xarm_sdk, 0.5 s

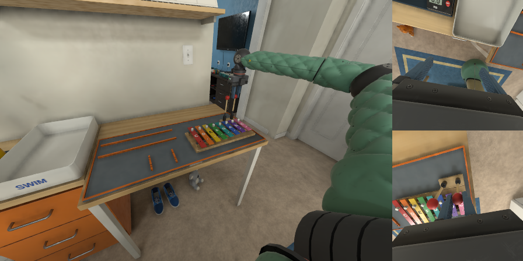R 770 -581 946, 0 0 -100, 0 -100 0, 23. L 590 484 1070, 0 0 -100, 0 -100 0, 110. Base. Head -24 34. Camera 139 -35 1225, 76 -33 -56, -40 -92 0
right.set_servo_cartesian([770.4, -580.7, 945.9, -179.8, -0.1, 0.1])
right.set_gripper_position(180)
left.set_servo_cartesian([590.4, 484.3, 1070.5, 180.0, 0.1, 0.0])
left.set_gripper_position(850)
base.move(0.0, 0.0, 0.0)
head.move(-23.7, 33.8)

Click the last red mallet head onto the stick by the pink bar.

right.set_servo_cartesian([769.6, -581.3, 945.3, -179.8, 0.1, 0.1])
right.set_gripper_position(258)
left.set_servo_cartesian([590.2, 483.9, 1071.1, 180.0, 0.1, 0.0])
